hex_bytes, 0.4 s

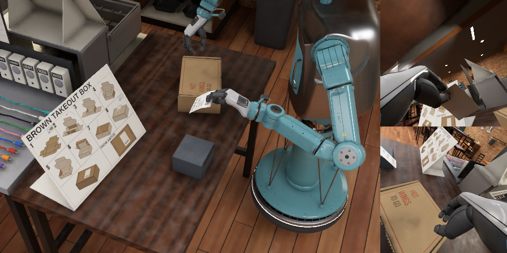R 51 1141 1584, 21 97 -12, -94 17 -30, 18, tips 15 30 124, 21 64 125, 4 64 125. L 95 1116 1255, -82 43 39, 51 85 14, 0, tips 15 -43 123, 21 -53 125, 4 -56 124. Base. Camera 2078, 1 71 71, 100 -2 0

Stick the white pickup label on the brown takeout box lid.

800800800800800800CD4800800800800800800800800800D018BEA5796C566981FFC800800800800800800800800800800800800
